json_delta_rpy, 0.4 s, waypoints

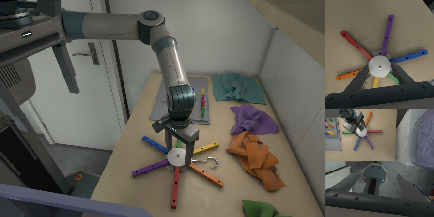R 412 -54 358, 0 0 -100, 0 -100 0, 128. L 658 141 32, 0 0 -100, -88 47 0, 83. Base. Camera 753 -278 592, -27 74 -62, 95 32 -3

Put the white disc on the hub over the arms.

{"right": {"position": {"x": -0.1, "y": 0.0, "z": 0.2}, "rotation": {"roll": 0.0, "pitch": -0.1, "yaw": 0.0}}, "left": {"position": {"x": 0.0, "y": 0.0, "z": -0.1}, "rotation": {"roll": -0.1, "pitch": -0.2, "yaw": 0.0}, "grip": 0.75}}
